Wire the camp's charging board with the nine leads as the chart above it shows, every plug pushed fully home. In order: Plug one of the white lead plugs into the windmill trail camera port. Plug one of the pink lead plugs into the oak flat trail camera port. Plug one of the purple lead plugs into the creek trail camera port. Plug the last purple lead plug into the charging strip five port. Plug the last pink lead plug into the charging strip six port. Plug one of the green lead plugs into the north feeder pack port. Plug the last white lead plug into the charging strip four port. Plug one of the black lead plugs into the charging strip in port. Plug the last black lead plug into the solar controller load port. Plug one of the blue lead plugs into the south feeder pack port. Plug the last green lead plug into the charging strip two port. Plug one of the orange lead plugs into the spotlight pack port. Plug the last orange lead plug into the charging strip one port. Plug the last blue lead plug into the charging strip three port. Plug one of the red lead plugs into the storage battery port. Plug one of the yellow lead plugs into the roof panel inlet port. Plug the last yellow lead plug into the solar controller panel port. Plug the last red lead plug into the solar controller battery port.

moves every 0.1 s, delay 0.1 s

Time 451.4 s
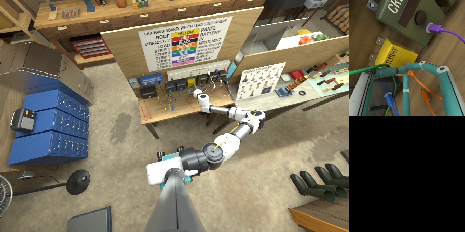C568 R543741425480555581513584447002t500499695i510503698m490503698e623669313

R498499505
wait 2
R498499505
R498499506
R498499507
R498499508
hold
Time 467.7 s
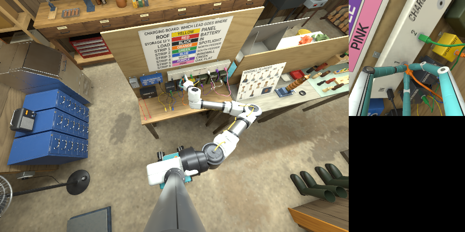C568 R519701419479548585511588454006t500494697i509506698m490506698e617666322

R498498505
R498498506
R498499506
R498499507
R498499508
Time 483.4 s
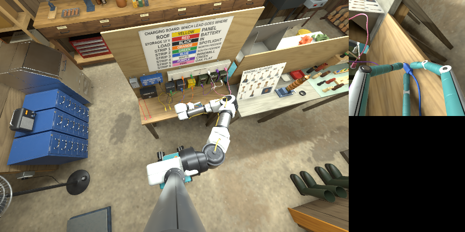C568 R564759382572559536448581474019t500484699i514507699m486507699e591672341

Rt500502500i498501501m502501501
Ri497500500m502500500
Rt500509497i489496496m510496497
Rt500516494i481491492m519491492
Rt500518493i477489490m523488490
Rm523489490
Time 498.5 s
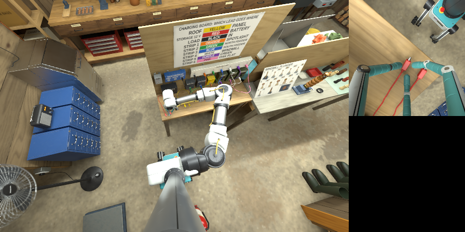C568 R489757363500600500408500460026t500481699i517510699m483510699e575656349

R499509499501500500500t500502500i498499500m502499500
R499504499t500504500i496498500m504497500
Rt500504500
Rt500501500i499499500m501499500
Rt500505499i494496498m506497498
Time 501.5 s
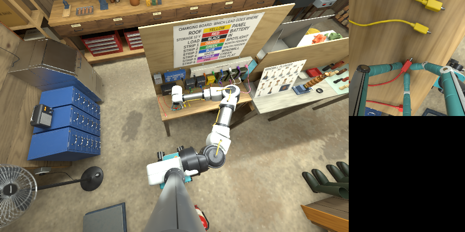C568 R505759375499600500513500401019t500482699i512508698m486508699e585653346

R499492499500501499500t500501501i502500502m500500501
R498488499501505497500t500502500i501499501m502499500
R495485499501512493500t500506498i494496498m508495497
R491484499503523487500t500510497i488493496m512493496
R487485500505533481500i490494497
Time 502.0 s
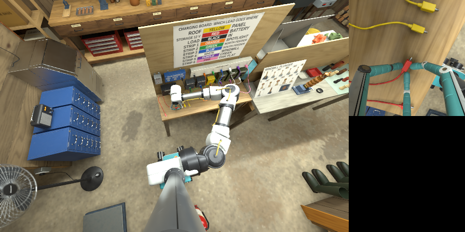C568 R504755375506600500502500400012t500484698i509506697m491506697e581650347

R484488501510543475500i495495499e431489520
R482492501514550470500t500505499i500497500m502496499e415492519
R481496501520553468500t500502500i504499501m497497501e405498514
R480499501526554468500
R480501501532551468500t500501500i503500501m497499501
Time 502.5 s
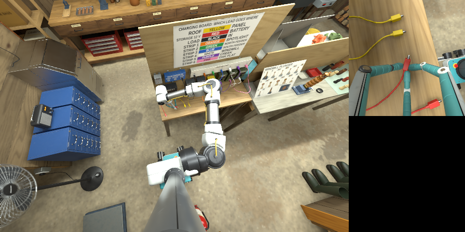C568 R501753376540592502450524417011t500484699i509506698m492505698e557648353

R481504501536548468500i502499500m498500500
R483505500537541471500t500501499i502499500m498501500
R485505500536534474500t500500499i502500500m498502500
R489504499530525480500e441527482
R492503499522517486500i500501500
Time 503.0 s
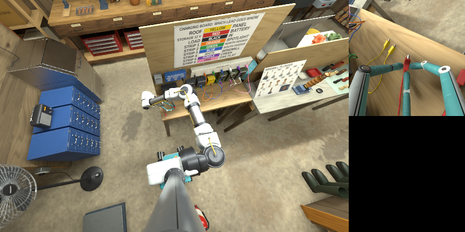C568 R498753377575566504437574478016t500484699i512506699m489506698e522657351

R495501499514510492500t500503500i496499499m503499499
Rt500500501i502502501m498502501
Rt500499501
hold
hold
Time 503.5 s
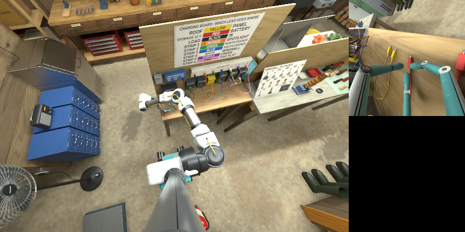C568 R497753377582557504443582498019t500484699i514508700m487508699e511661347

R501498499502503503500m499500500
R503497499504507508500
R508496500507515514500
R512495500509522521500
R516494501510531526500
R518494501510538529500e578477515
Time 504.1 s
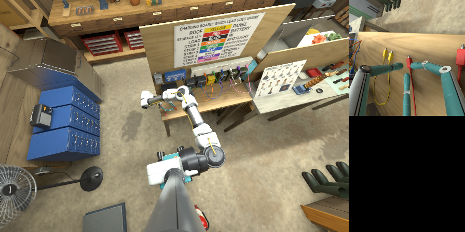C568 R499753377574567498433574511020t500484699i514508700m486508699e520657350

R518494501507541527500e579481509
R516495501504539524500
R512496500502531518500
R509498500500523513500
R504504499500514507500
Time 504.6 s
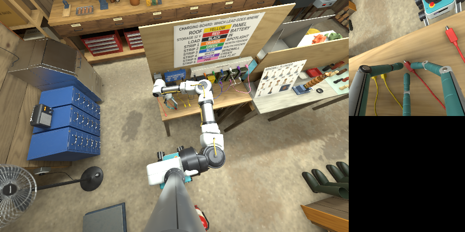C568 R503753376540589477429546553020t500484699i514508700m486508699e548650354

R501509499
R499513499
R500512499
R500508499
Rt500502500i497498500m502499500
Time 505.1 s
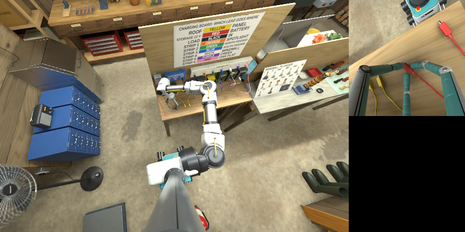C568 R503757376531591472433542561020t500484699i514508700m486508699e553653354

Ri496497499m504498499
Rt500509497i488493495m511493496
Rt500501500i498499499m501499500
Rt500507498i490495497m509495497
Rt500512496i482491493m518491493
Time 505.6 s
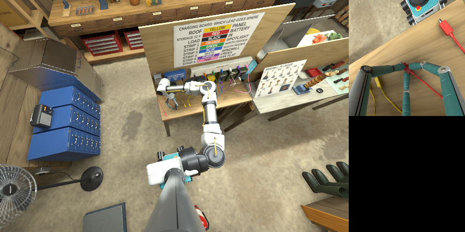C568 R503758376531591472433542561011t500488698i511505698m488505699e553654354

R500500498t500516493i476487489m523488489
R504500495499499499500t500513495i479489491m521490491
R509501490497497497500t500508498i481492492m518493493
R516502483495496495500t500506499i479492491m520492492
R523502476493494492500t500504499
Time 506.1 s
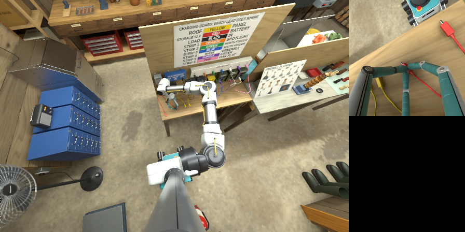C568 R504757375532590472433543560005t500495695i510503698m489503698e554653354

R528503472492493490500t500503500i482494493m517495494e502502500
R529502470492493490500t500501500i483496494m516496494e503502500
R524501474493494491500i484497494m515497494e501501500
R519500479494495493500t500499501i485498495m514498495
R512499487t500498501i487499495m513499496
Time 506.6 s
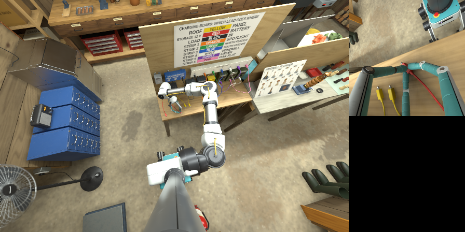C568 R515758365545583466434556550005t500494696i510503699m489503698e555653354

R506499493498498497500i490499497m509500497
Rt500500499i497500499m503500499
R499499498500500499500i501500500m499500500
Rt500500499
R499499499500501499500t500499500i501500500m499500500
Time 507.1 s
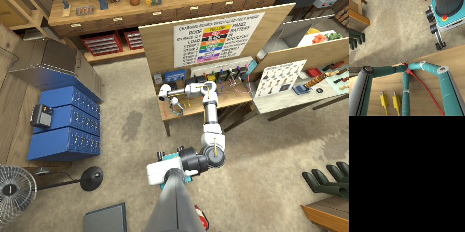C568 R518758362549580465435560546008t500493696i511504699m488504699e555654354

R499501501496506495500
R499504502493510490500
R498503502493510491500
hold
R499499499498503497500
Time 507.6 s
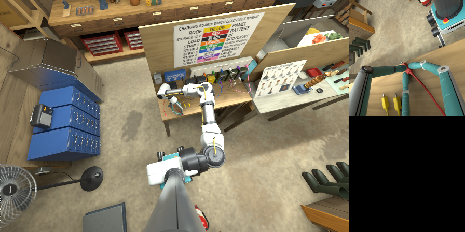C568 R518758363552574457443567547010t500492696i512504699m487504699e549658354

hold
hold
hold
hold
R500498498501502501500
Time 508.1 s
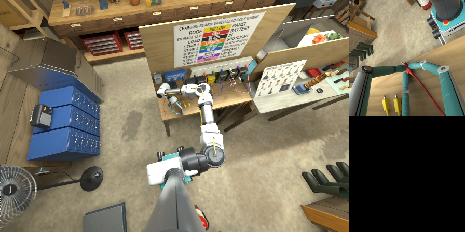C568 R518758362552572454446570547010t500492696i512504699m487504699e548659354

R501498498501505501500
R501499499
R501500499501503501500
hold
R499500498
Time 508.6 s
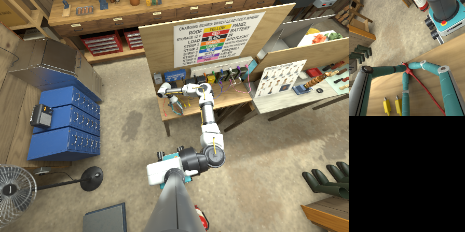C568 R518758362550573452448569550010t500492696i512504699m487504699e549659354

hold
Rt500491504i499502501m502502501
Rt500497502i492498498m508499498
Rt500500501i491497497m509498497
R500497499t500507498i489496496m510497496
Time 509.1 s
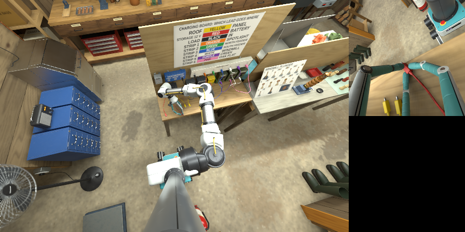C568 R518759362549573453447568551011t500488698i511504699m489504699e550659354

R500495499t500506498i488496496m511496496
R500491499t500506498i487495495m513495496
R499489499i485494494m515494495
R499488499t500505498i484493493m516494494
R499489498t500506498i482493493m517494493
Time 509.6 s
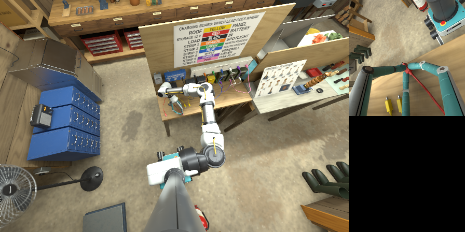C568 R518756362549573453447568551007t500492697i510503698m489503698e550657354

R500491498i482494493
R500493499m518494493
R499494499
hold
Ri481495493m518495493
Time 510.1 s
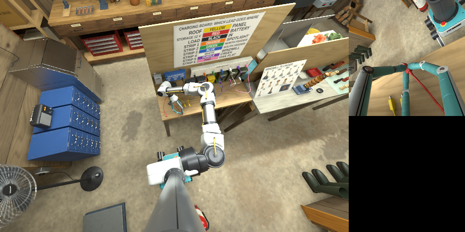C568 R518754362549573453447568551007t500492697i510503698m489503698e551656354

hold
hold
R499497499500496501500
R499495498501490502500t500504499m519495493e500493500
R498492498502481503500i481495493e500488500
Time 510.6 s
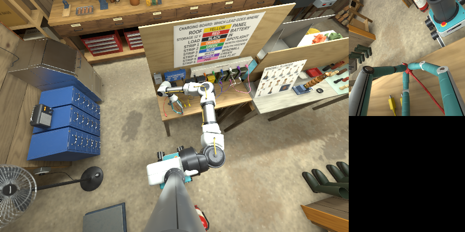C568 R518753362550573454446568550007t500493697i510503698m489503698e551656354

R497489497503472504500e500484500
R495488498502462505500m519496493e499483500
R493486500502454506500i480496493e503481499
R492486501501448506500e504481499
R491485503501446506500e509479498
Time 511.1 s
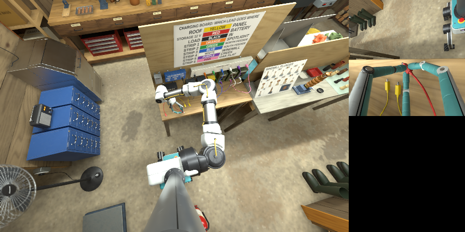C568 R518749364560578481425563521007t500493697i510504699m490504698e551649354

R489487505501445505500m520496493e509479498
R487488507501444503500
R485488510502444501500
R483490512502444499500t500503499i479495492
R482491514503444498500m520495492
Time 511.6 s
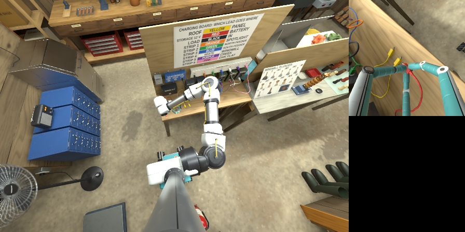C568 R512746372550581532432559457007t500493697i510504699m490504699e555642353

R481492516505445497500e527502496
R480493519506446497500e542517495
R479494523507448497500m521496492
R480494528508451497500t500504499i476494491m523495491
R480496531509454498500t500507498i474493489m526493489
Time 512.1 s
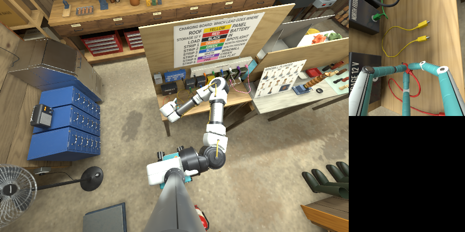C568 R503743382520577561474564428007t500493697i510504699m490504699e565642352

R481497532510459499500t500508497i472492488m528492488e567554480
R484498530509464499500e570566476
R492499525509473500500i471492487e559559476
R496497520508481500500t500506498i472493488m528493488e539533481
R496498511506489500500
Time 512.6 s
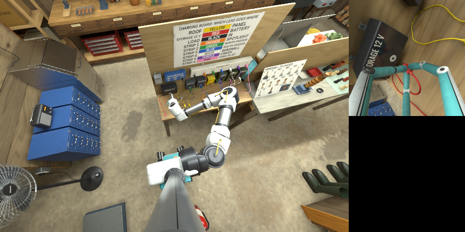C568 R493741395486568572513573433005t500495696i510504699m490505699e588659344

R496499505503494500500m527493488
Rt500505498i473493488
hold
Ri472493488m528493488
Rt500504499
Ri472494488
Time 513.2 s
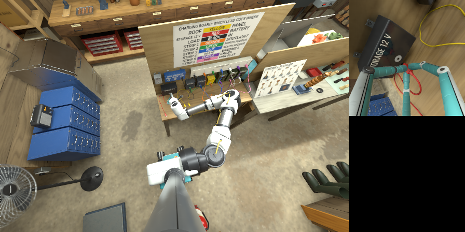C568 R492741396482567572516575435005t500495696i510504699m490505698e590661343

R499497504500499500500m528494488
R499496509
R498496512
R497498511500499500500t500504499
R497499508
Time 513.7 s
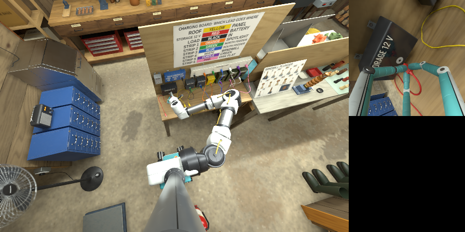C568 R492741399481567572517575435006t500494697i510504699m490505698e590660343

R496501505t500503499
R496502503
R497502502
R498501502i471495488
hold
